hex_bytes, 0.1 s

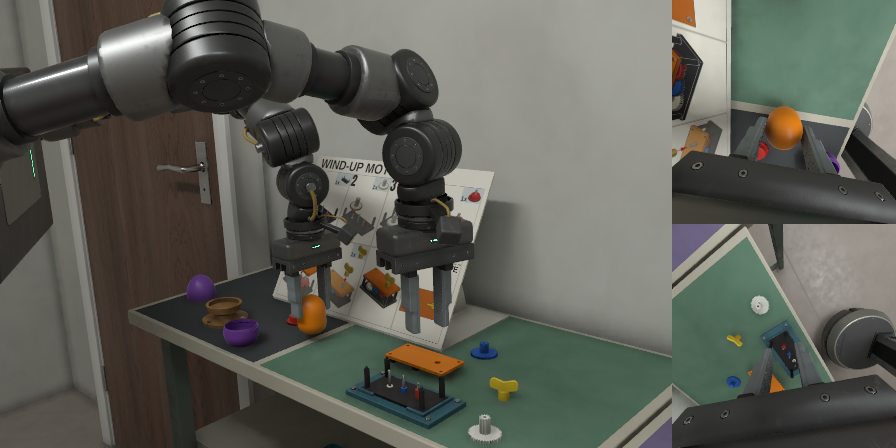R 95 328 837, 0 100 0, -90 0 -43, 30. L -65 411 1136, 0 100 0, -76 0 -65, 48. Camera 1271, -1 23 97, 100 6 0

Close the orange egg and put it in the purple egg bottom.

800800800800800800B9079987674D800800800A48
